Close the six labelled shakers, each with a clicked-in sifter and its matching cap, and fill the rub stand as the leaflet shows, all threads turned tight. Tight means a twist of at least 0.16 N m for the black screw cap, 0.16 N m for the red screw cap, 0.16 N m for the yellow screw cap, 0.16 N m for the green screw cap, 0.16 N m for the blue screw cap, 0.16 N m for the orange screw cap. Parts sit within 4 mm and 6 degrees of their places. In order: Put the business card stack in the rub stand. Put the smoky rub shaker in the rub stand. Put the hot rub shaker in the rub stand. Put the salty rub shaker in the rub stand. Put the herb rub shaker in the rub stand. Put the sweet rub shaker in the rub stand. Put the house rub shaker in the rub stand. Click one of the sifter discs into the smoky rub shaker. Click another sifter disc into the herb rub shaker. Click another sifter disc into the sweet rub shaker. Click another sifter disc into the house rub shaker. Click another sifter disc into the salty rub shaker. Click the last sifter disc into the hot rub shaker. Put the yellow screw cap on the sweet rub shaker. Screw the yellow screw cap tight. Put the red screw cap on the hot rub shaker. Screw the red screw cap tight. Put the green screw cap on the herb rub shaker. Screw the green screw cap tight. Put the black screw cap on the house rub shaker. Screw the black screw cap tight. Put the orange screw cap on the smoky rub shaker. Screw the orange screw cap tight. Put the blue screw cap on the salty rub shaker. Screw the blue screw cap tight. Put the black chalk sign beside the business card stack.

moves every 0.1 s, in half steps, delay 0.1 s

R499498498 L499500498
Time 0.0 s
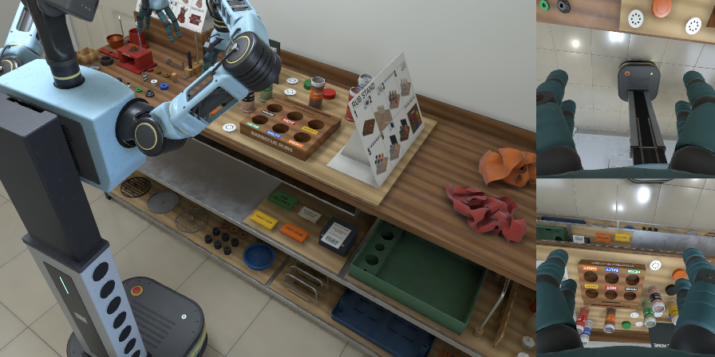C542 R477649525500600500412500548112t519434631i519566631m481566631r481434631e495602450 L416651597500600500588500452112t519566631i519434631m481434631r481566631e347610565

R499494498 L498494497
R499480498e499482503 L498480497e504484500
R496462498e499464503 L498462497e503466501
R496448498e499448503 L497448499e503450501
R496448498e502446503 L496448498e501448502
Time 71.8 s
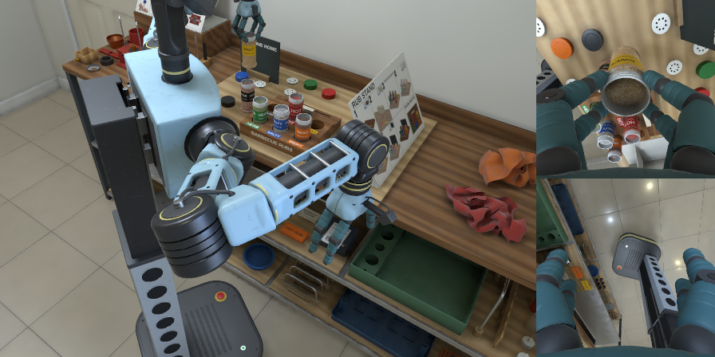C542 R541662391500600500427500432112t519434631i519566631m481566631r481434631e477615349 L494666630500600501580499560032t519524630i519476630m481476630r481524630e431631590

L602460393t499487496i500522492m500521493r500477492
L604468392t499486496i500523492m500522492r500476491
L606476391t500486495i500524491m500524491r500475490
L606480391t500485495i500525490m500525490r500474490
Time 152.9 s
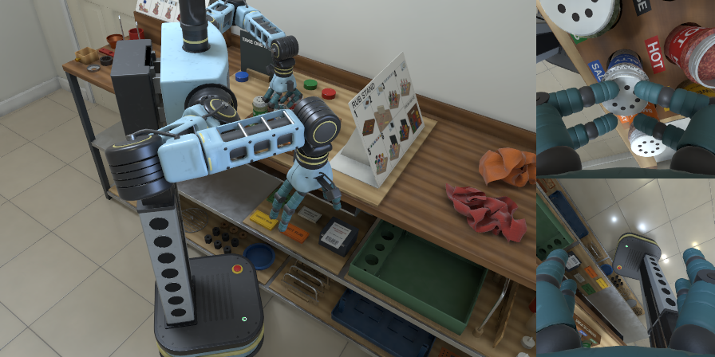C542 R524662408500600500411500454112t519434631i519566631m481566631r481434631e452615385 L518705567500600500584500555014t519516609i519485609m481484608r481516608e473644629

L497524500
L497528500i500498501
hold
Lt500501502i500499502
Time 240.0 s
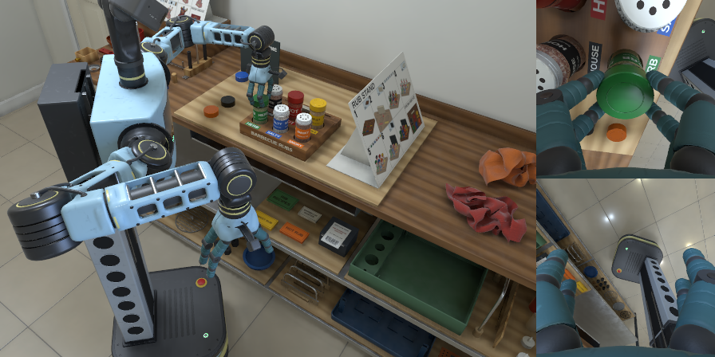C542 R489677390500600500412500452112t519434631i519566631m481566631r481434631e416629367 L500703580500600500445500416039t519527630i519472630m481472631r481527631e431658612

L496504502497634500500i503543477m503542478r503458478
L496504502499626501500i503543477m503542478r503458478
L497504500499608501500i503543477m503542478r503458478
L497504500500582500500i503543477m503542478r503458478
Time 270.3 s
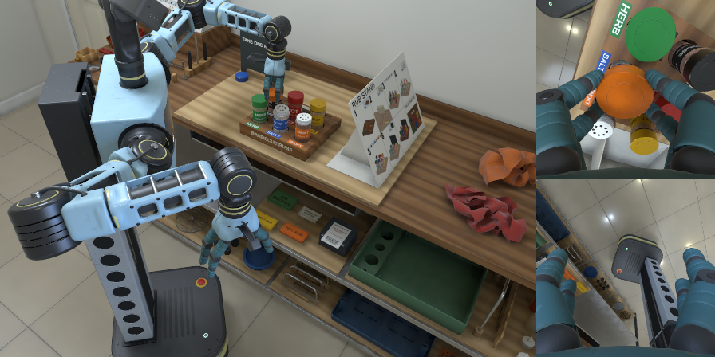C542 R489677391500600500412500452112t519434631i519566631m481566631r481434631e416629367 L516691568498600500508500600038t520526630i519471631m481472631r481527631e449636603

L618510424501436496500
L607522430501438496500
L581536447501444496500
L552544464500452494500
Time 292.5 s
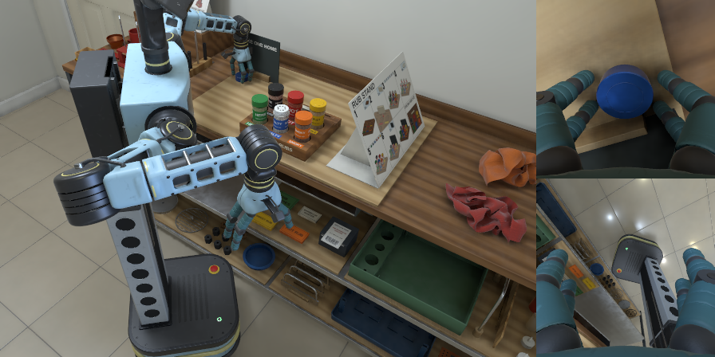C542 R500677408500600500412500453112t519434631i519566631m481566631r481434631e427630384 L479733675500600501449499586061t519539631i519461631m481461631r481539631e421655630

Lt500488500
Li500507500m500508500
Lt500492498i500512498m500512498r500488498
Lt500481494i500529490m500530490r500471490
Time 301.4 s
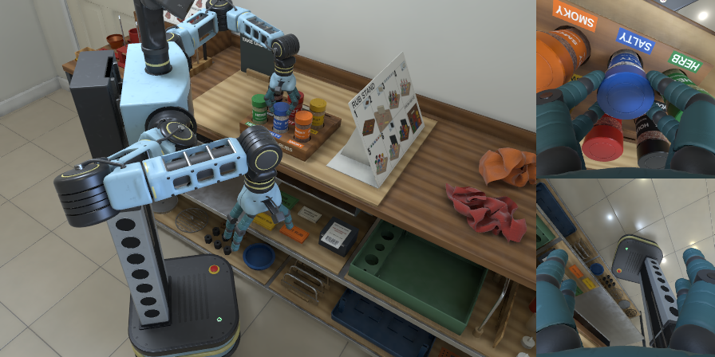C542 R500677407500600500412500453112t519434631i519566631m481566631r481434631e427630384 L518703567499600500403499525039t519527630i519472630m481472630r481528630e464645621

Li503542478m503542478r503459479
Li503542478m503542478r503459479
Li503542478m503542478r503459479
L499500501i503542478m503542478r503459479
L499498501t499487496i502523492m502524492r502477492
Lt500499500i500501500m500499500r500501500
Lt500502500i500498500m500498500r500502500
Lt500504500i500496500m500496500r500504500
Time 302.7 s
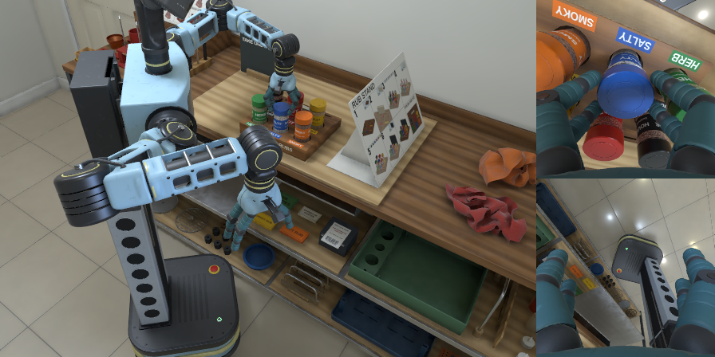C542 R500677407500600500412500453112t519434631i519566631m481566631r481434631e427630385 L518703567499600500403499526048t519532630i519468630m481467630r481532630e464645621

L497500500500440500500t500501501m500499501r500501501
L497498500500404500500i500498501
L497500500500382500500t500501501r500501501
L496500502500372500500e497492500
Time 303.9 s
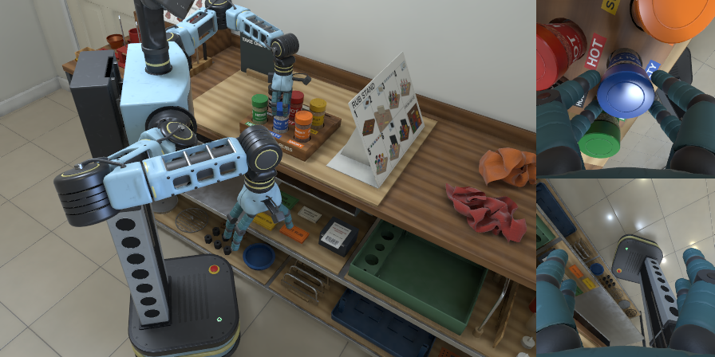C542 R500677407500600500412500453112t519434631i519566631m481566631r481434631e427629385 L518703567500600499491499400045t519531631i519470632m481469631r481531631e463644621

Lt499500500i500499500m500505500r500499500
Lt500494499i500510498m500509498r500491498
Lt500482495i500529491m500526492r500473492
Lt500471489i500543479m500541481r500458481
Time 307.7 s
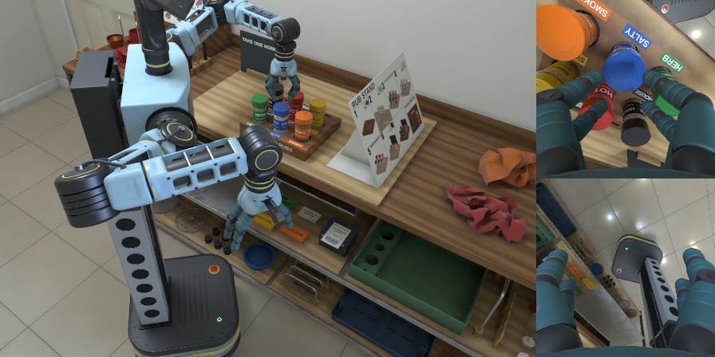C542 R500677407500600500412500453112t519434631i519566631m481566631r481434631e427630385 L517686570499600499401499489037t519525631i519472631m481473631r481526631e461639621

L485396576501380501500t500499500i500501500m500501500r500499500
L482412594501378501500t500493499i500510498m500509498r500489498
L479430610501378501500t500499500i500503500m500501500r500498500
L476446619501378501500t500494499i500510498m500510498r500491498
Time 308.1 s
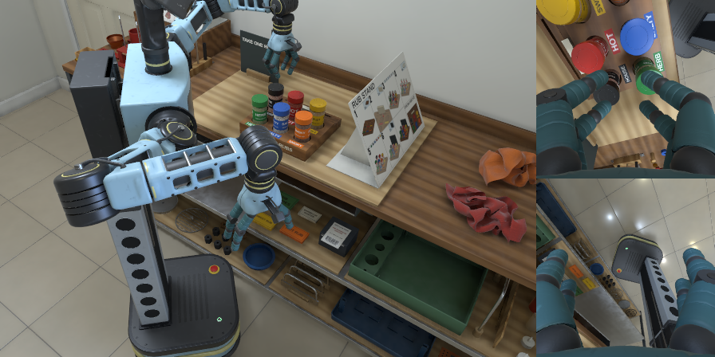C542 R500677407500600500412500453112t519434631i519566631m481566631r481434631e427630385 L515670585500600499434499425026t518521631i519478630m481479630r481520630e453636624

L475460626501378501500t500503501i500499501m500498501r500503501
L474472630501378501500
L474480633501378501500i500496501
L474488633501378501500
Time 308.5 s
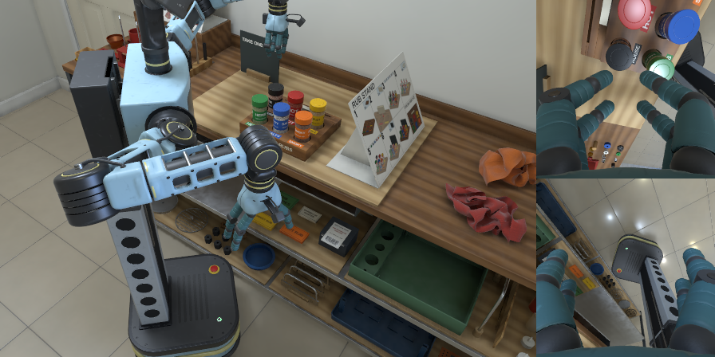C542 R500677407500600500412500453112t519434631i519566631m481566631r481434631e427630385 L512666602500600498486498401028t518523632i519478631m481478631r481522631e444638628

L474494633501380501500e455514511
L474500633501378501500e462514509
L473502634503378503500e468510506
L473504634503378503500
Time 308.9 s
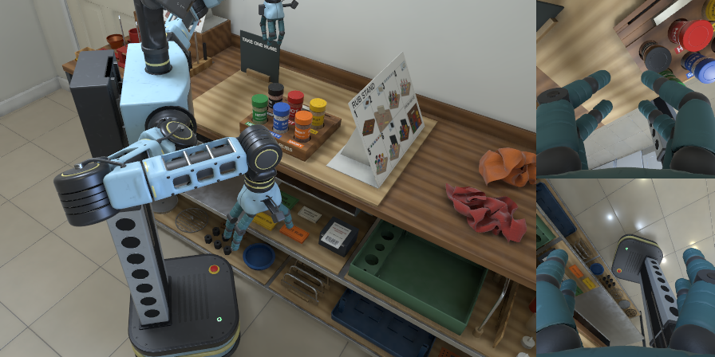C542 R500677407500600500412500453112t519434631i519566631m481566631r481434631e427629384 L508665626500600498556498417030t518523632i519477631m481477631r481523631e438641629

L473506634503378503500
L474508633504378501500
L474510633503378503500
L473514632503380503500
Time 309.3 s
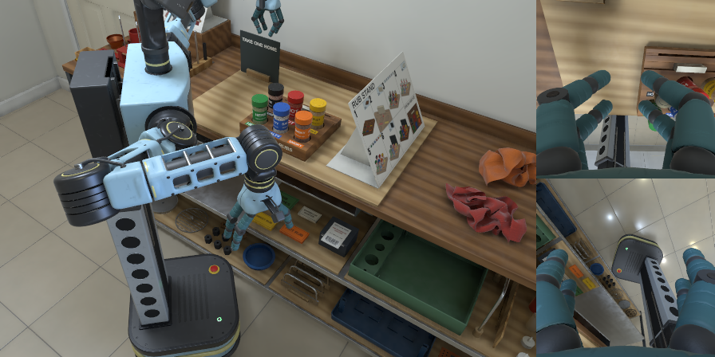C542 R500677407500600500412500453112t519434631i519566631m481566631r481434631e427630384 L505666644500600498592499461030t518523632i519477631m481477631r481523631e436642629

L473518632503380503500
L473526632504378501500
L474534627504378501500
L476548619504378501500
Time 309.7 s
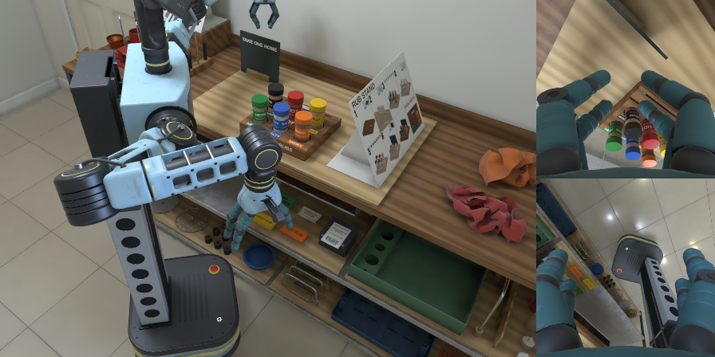C542 R500677408500600500412500453112t519434631i519566631m481566631r481434631e427630384 L501670664500600498597500525030t518523632i519477631m481477631r481523631e439641629

L480564600503378503500
L483574576503394503500e520506496
L488578546504420501500
L491564525504448501500
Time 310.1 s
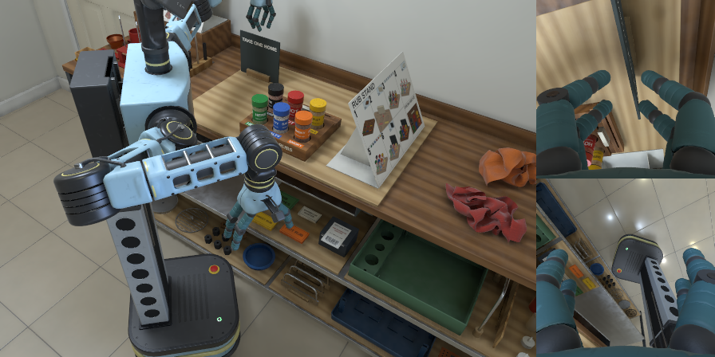C542 R500677408500600500412500453112t519434631i519566631m481566631r481434631e427629384 L499680678500600498567501575030t518523632i519477631m481477631r481523631e443642628

L495540509
hold
hold
hold
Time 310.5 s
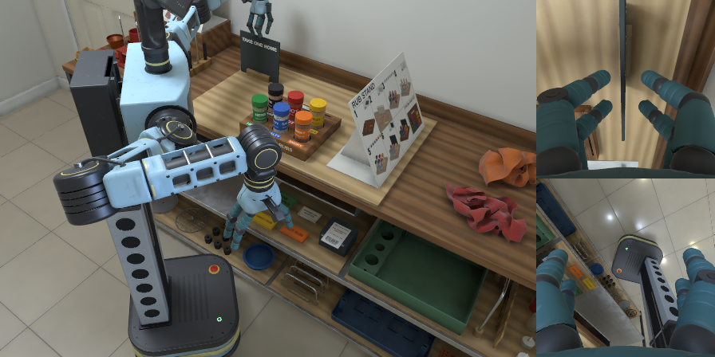C542 R500677408500600500412500453112t519434631i519566631m481566631r481434631e427629385 L498685679500600499557501582030t518523632i519477631m481477631r481523631e442643629

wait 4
L497498497
hold
hold
hold
L496500496
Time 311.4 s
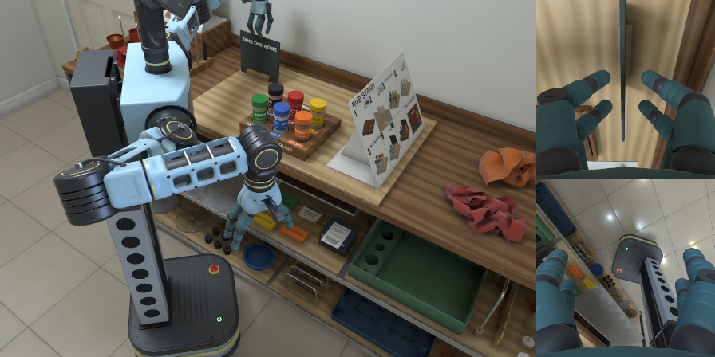C542 R500677408500600500412500453112t519434631i519566631m481566631r481434631e427629385 L498685679500600500557500582030t518523632i519477631m481477631r481523631e442644629

L494504492501500499500
L494512492
L494520495
L497530497
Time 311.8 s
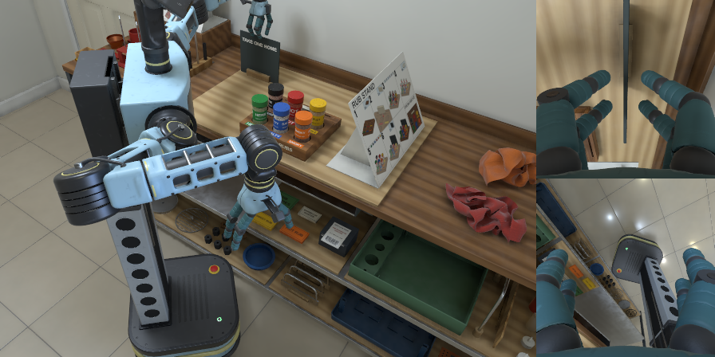C542 R500677408500600500412500453112t519434631i519566631m481566631r481434631e427629385 L498687678500600500557500582030t518523632i519477631m481477631r481523631e440645629

L499538499
L499538499
L499532499
hold
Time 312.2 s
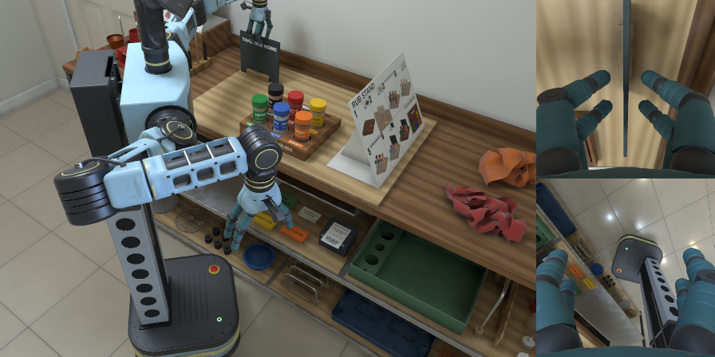C542 R500677408500600500412500453112t519434631i519566631m481566631r481434631e427629384 L498693678500600500557500582030t518523632i519477631m481477631r481523631e439646630

hold
hold
Lt500494500i500505500m500505500r500495500
hold
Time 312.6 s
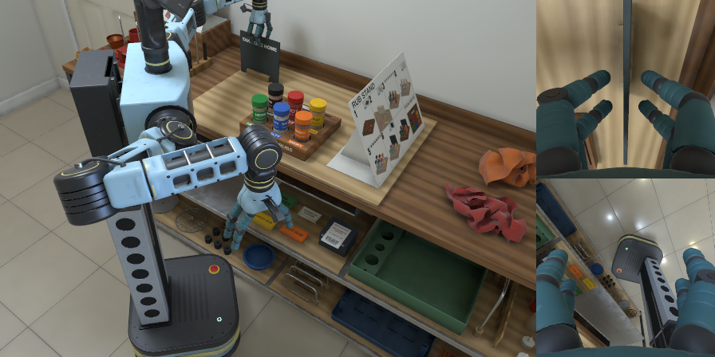C542 R500677408500600500412500453112t519434631i519566631m481566631r481434631e427629384 L498694678500600500557500582028t518522632i519478631m481478631r481522631e439647630

Lt500494500i500505500m500505500r500495500
Lt500494499i500505500m500505500r500495500
Lt500494500i500505500m500505500r500495500
Lt500494500i500505500m500505500r500495500
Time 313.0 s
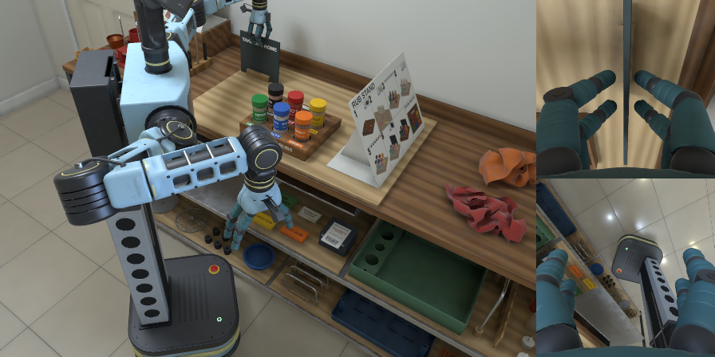C542 R500677408500600500412500453112t519434631i519566631m481566631r481434631e427629384 L498694678500600500557500582014t518514631i519484631m481484631r481516631e439647630

Lt500495500i500505500m500505500r500495500
Lt500494500i500505500m500505500r500495500
Lt500494500i500505500m500505500r500495500
Lt500495500i500505500m500505500r500495500
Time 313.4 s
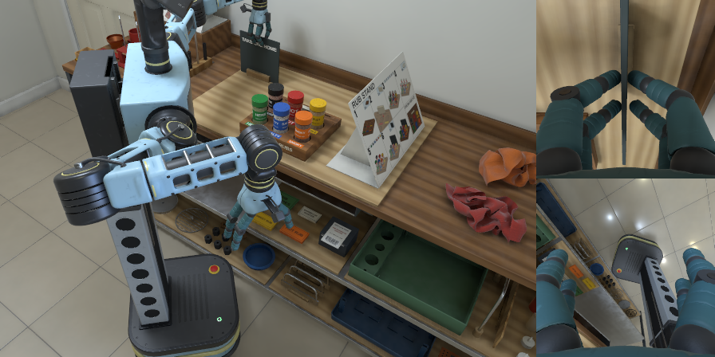C542 R500677408500600500412500453112t519434631i519566631m481566631r481434631e427629384 L498694678500600500557500582003t518508632i519489631m481489631r481511631e439647630

Lt500500499i500501500m500501500r500495500
Lt500500499r500495500
L499500499t500487494i500517492m500517492r500485492
Lt500476487i500532480m500532480r500471480
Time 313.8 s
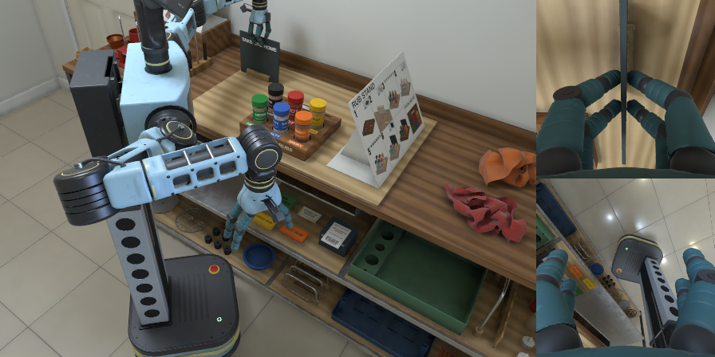C542 R500677408500600500412500453112t519434631i519566631m481566631r481434631e427629384 L498694678500600500557500582001t518507631i519490631m481490631r481507632e439647630

L499496499t500470480i500541467m500541467r500462468
L499470499t500472481
L498442496m500540468r500464470
L503418484501500499500
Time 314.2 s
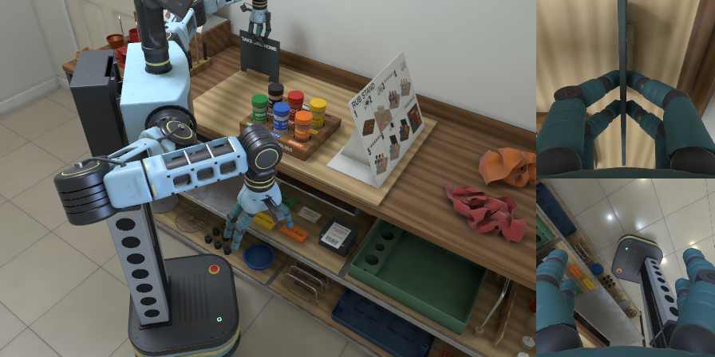C542 R500677408500600500412500453112t519434631i519566631m481566631r481434631e427629384 L498690678500600500557500582000t518505630i519491631m481491631r481505630e439646630

L510410466503500497500
L525420436505500494500
L538434407507500493500
L547452386507500493500
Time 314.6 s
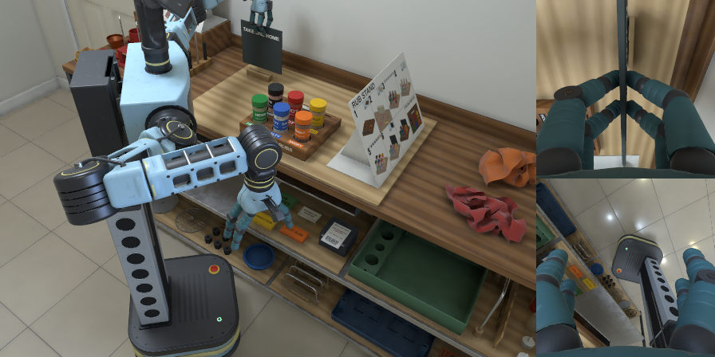C542 R500677408500600500412500453112t519434631i519566631m481566631r481434631e427629385 L501679671503600503557496582000t518505630i519491631m481491631r481505630e437644630

L552464374508500491500
L553474370508500491500
L554482368508502491500
L554488366505502491500e511486497
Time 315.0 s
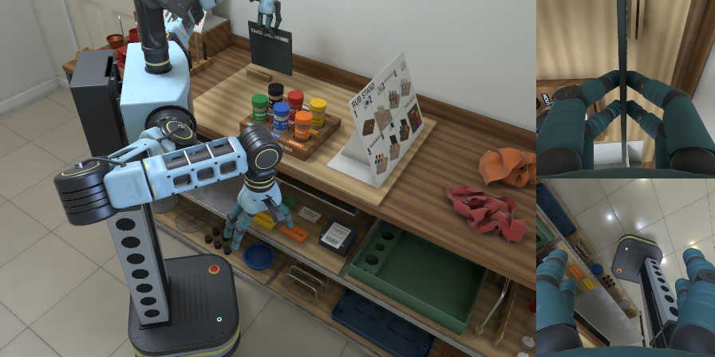C542 R500677408500600500412500453112t519434631i519566631m481566631r481434631e428629384 L510674652507599508557489582000t518505630i519491631m481491631r481505630e436644630

L554492366505502491500e522486496
L555494364505500491500e531478493
L554496366505500491500e541478491
L557498365507500490500
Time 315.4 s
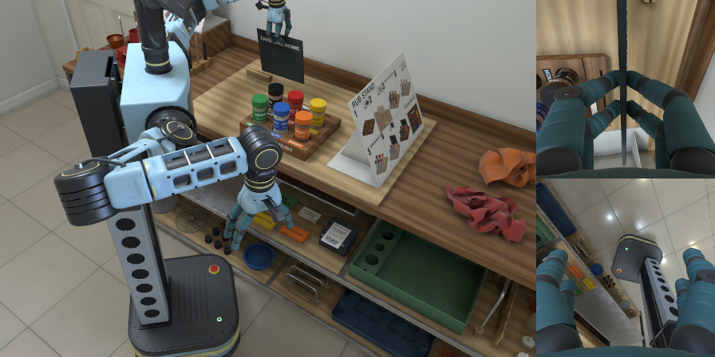C542 R500677408500600500412500453112t519434631i519566631m481566631r481434631e428630384 L519673631512598513556483581000t518505630i519491631m481491631r481505630e440641629

L554502366507502490500
L556508367507502490500
L556514367505502491500
L553526373505500491500
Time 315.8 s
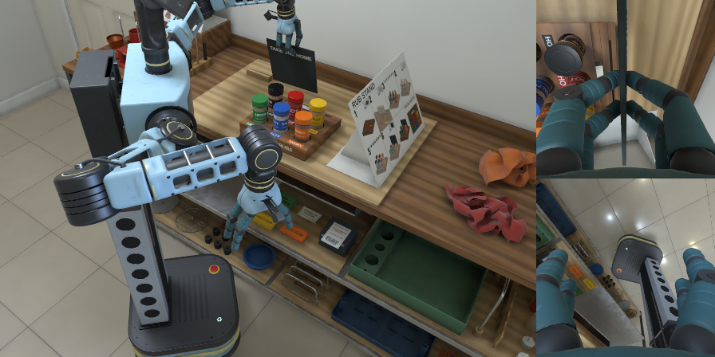C542 R500677407500600500412500453112t519434631i519566631m481566631r481434631e427629385 L528674611517597517556476580000t518505630i519491631m481491631r481505630e449638626

L546538383505500491500
L532548413505500491500t500473482
L520552445505502491500
L509540473
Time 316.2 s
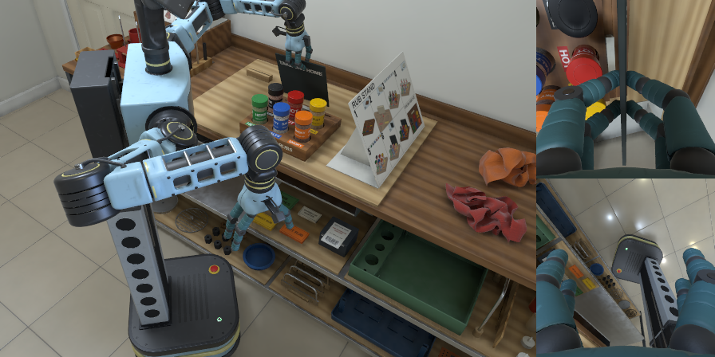C542 R500677407500600500412500453112t519434631i519566631m481566631r481434631e427629385 L535680596521596521555471579000t518505630i519491631m481491631r481505630e457637623

hold
hold
L497502497500500500500
hold
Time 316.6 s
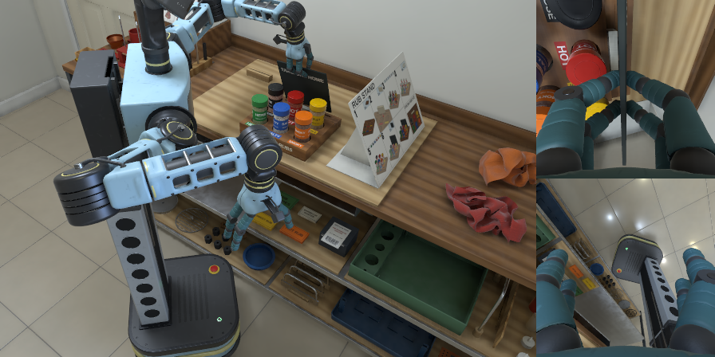C542 R500677407500600500412500453112t519434631i519566631m481566631r481434631e427629385 L535683595522595521555470578000t518505630i519491631m481491631r481505630e458638623

hold
L499508504
L500516508501502499500
L499518510
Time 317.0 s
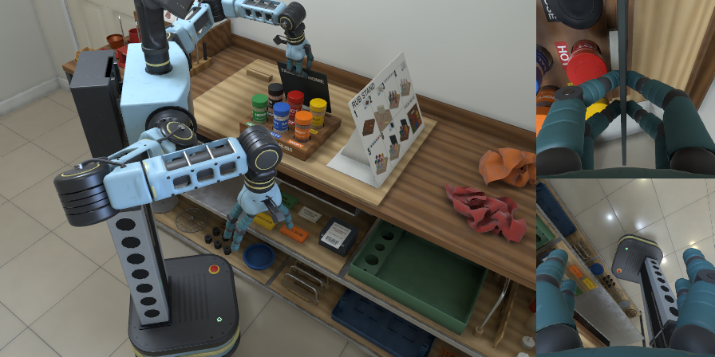C542 R500677407500600500412500453112t519434631i519566631m481566631r481434631e427629385 L536684595522595521555470578000t518505630i519491631m481491631r481505630e458638623

L499514507t500474483i500541467m500540468
L499508504
L499506501
L496504496
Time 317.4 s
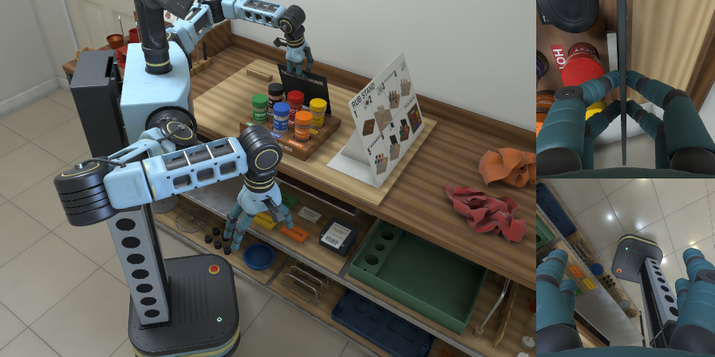C542 R500677407500600500412500453112t519434631i519566631m481566631r481434631e427629385 L536686596523595522555469577000t518505630i519491631m481491631r481505630e458639623

L492506490
L488508486499500501500
L485510484497500503500e501496499
L485510484494500503500e497494500
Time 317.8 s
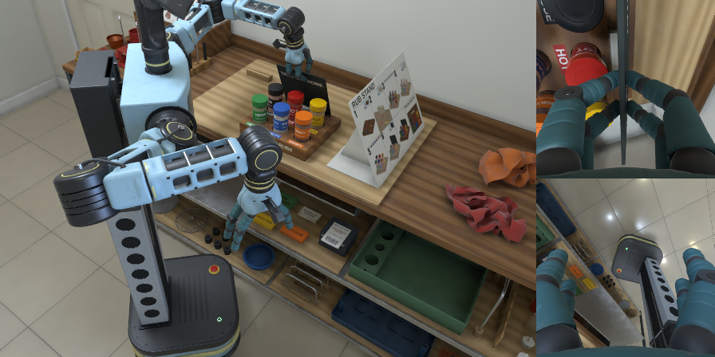C542 R500677407500600500412500453112t519434631i519566631m481566631r481434631e427629385 L535687594522595522555470578000t518505630i519491631m481491631r481505630e458639623

L486508485493500505500e501496499
hold
L493500493
hold
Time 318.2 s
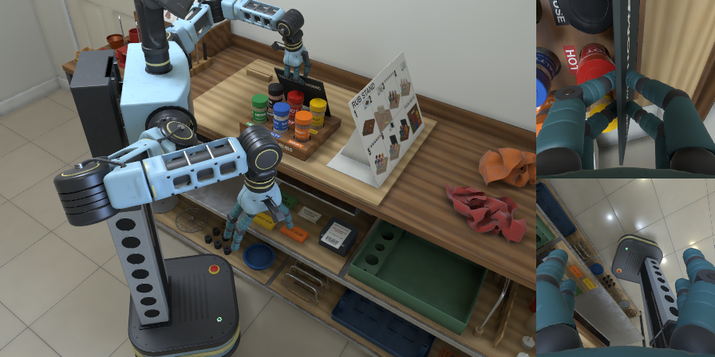C542 R500677407500600500412500453112t519434631i519566631m481566631r481434631e427629385 L533689592520596519556473578000t518505630i519491631m481491631r481505630e458639623

L497498497497500500500
hold
Lt500475484i500541466m500541466r500465471
L499496501
L505494510494500503500
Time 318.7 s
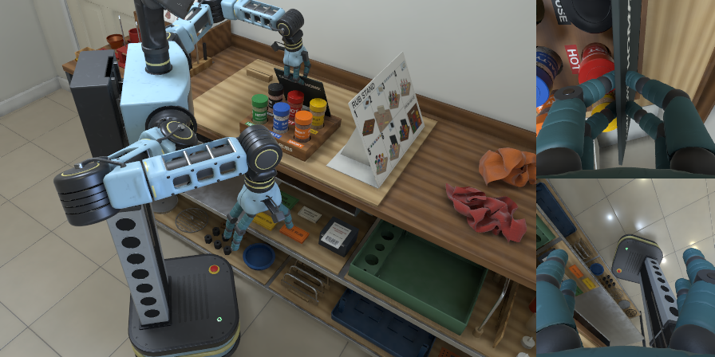C542 R500677407500600500412500453112t519434631i519566631m481566631r481434631e427629385 L533689592520596519556473578000t518505630i519491631m481491631r481505630e458639623

L511490518490500505500
L517488529486500509500
L523488537485500511500
L526490543481500512500
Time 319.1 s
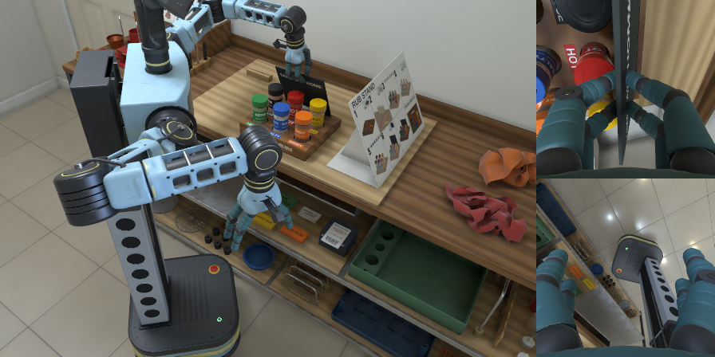C542 R500677407500600500412500453112t519434631i519566631m481566631r481434631e427629385 L535687595517598514557479579000t518505630i519491631m481491631r481505630e459639623

L528492547479500514500
L527494548479500514500
L524498548479500514500
L521500546482500511500
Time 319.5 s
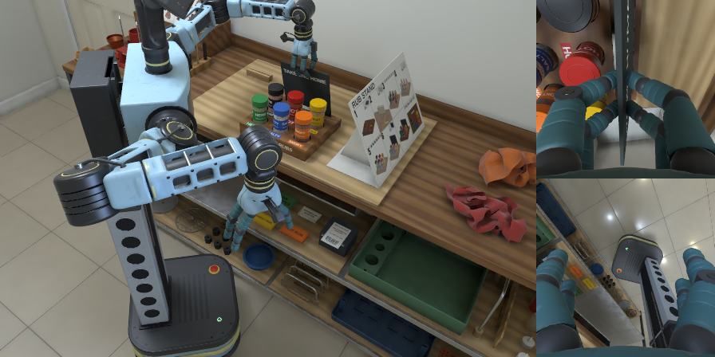C542 R500677407500600500412500453112t519434631i519566631m481566631r481434631e427629385 L540686602508600502558494581000t518505630i519491631m481491631r481505630e462639621

L515500540485498508500
L509500529492498506500
L504500517
L503502503503500503500
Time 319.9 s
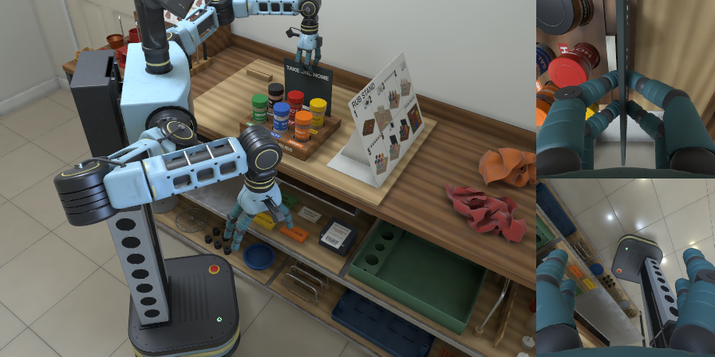C542 R500677407500600500412500453112t519434631i519566631m481566631r481434631e427629385 L542687607504600495558502582000t518505630i519491631m481491631r481505630e465640620

L507504495506500505500
L510506492507500507500
L511510491507500507500
L508516494506500505500
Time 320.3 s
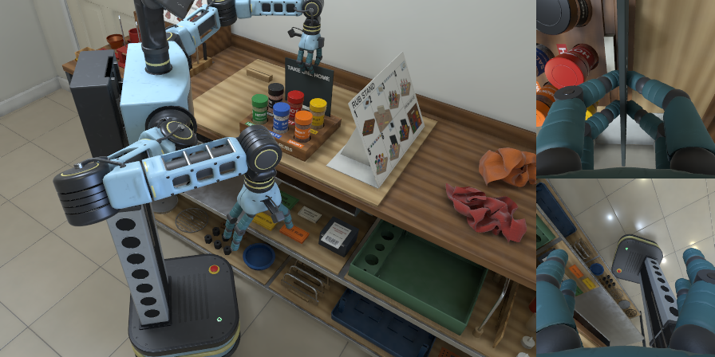C542 R500677407500600500412500453112t519434631i519566631m481566631r481434631e427629385 L544688607500600497558502582000t518505630i519491631m481491631r481505630e468640618

L504522496
L501526496504500498500
L498524496
L497518497t500475485i500541465
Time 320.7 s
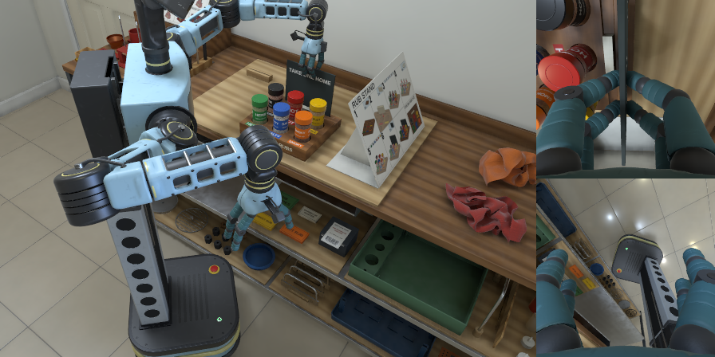C542 R500677407500600500412500453112t519434631i519566631m481566631r481434631e427629385 L545691606499600499558501581000t518505630i519491631m481491631r481505630e469641617

hold
L496504499501500499500
L497504500
hold
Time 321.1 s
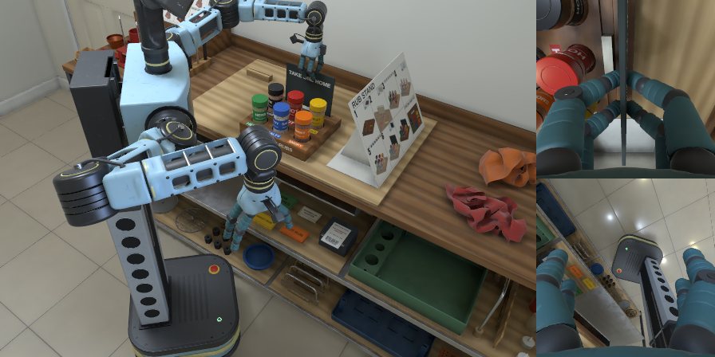C542 R500677407500600500412500453112t519434631i519566631m481566631r481434631e427629385 L544692606500600500558500582000t518505631i519491631m481491631r481505630e469641617

hold
Lt500487493i500524486m500524486r500480488
Lt500499500i500499500m500499500r500499500
Lt500502500i500498500m500498500r500502500
Lt500503500i500497500m500497500r500502500
hold
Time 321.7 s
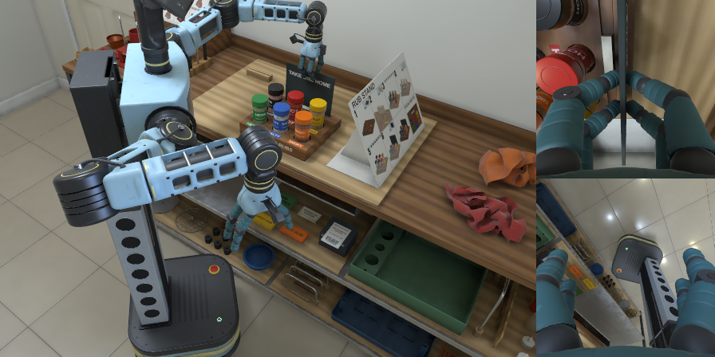C542 R500677407500600500412500453112t519434631i519566631m481566631r481434631e427629385 L544693606500600500558500582003t518507631i519488631m481489631r481507631e469641617

hold
Lt500502500i500498500m500498500r500502500
hold
Lt500503500i500499500m500499500r500502500
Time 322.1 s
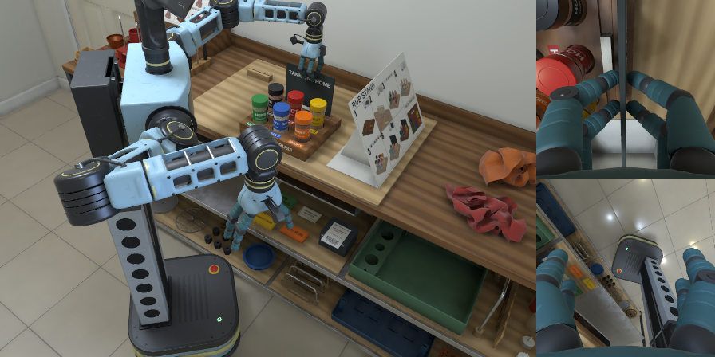C542 R500677407500600500412500453112t519434631i519566631m481566631r481434631e427629385 L544693606500600500558500582006t518510631i519487631m481487631r481509630e468641618

Li500501500m500501500r500502500
Lt500502500m500501500r500502500
hold
Lr500502500
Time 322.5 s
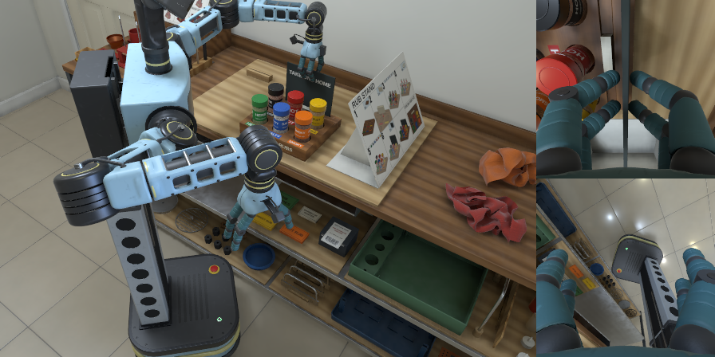C542 R500677407500600500412500453112t519434631i519566631m481566631r481434631e427629385 L544693606500600500558500582009t518512631i519487631m481487631r481511631e469641617

hold
hold
hold
hold
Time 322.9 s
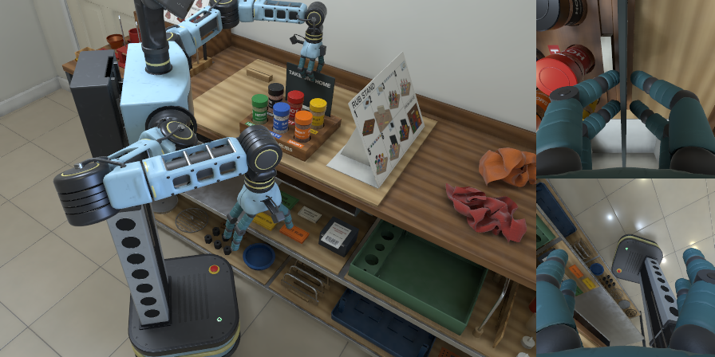C542 R500677407500600500412500453112t519434631i519566631m481566631r481434631e427629385 L544693606500600500558500582009t518512631i519487631m481487631r481513631e468641617

L499500501
hold
hold
hold
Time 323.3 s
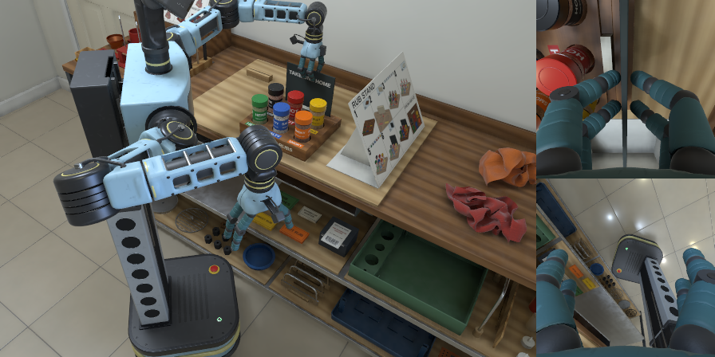C542 R500677407500600500412500453112t519434631i519566631m481566631r481434631e427629385 L545693606500600500558500582009t518512631i519487631m481487631r481513631e469641617

Lt500502500i500498500m500498500r500502500
hold
Lt500505500i500495500m500495500r500505500
hold
